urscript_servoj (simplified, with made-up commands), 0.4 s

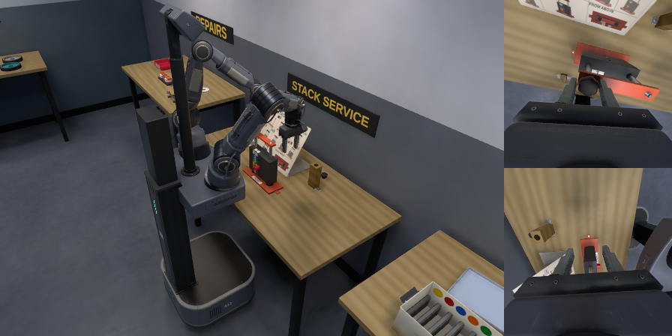R joints 31 17 45 113 -34 65 -60, 388 -211 1040, -1 1 -100, -100 -1 1, 54. L joints -54 30 -35 111 -2 51 33, 385 73 1014, 0 0 -100, 16 -99 0, 43. Torso joints 560. Base. Camera -499 -1262 1897, 44 68 -58, 84 -54 0
right: servoj([0.5347, 0.2995, 0.7795, 1.9641, -0.6013, 1.1296, -1.0402])
right: rq_move(129)
left: servoj([-0.9491, 0.5274, -0.6111, 1.9359, -0.0388, 0.8935, 0.5719])
left: rq_move(155)
set_torso([0.560])
set_base([0.000, 0.000, 0.0000])

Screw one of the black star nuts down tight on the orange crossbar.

left: servoj([-1.1132, 0.6089, -0.8411, 1.9352, 0.1408, 0.8987, 1.2932])
